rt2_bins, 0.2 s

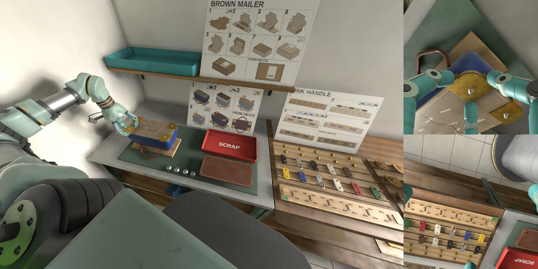R 330 -347 1117, 0 0 -100, 0 100 0, 142, tips 0 -82 147, 71 41 147, -71 41 147. L 327 602 946, 15 -9 -98, 0 100 -9, 44, tips 0 31 146, 26 -16 146, -25 -14 145. Base. Camera 92 41 1412, 60 35 -72, 50 -86 0

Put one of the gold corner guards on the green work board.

0 128 128 128 128 128 128 0 128 128 128 128 128 128 128 128 128 128 128 128 128 128 128 203 128 127 128 127 129 128 129 128 128 128 128 128
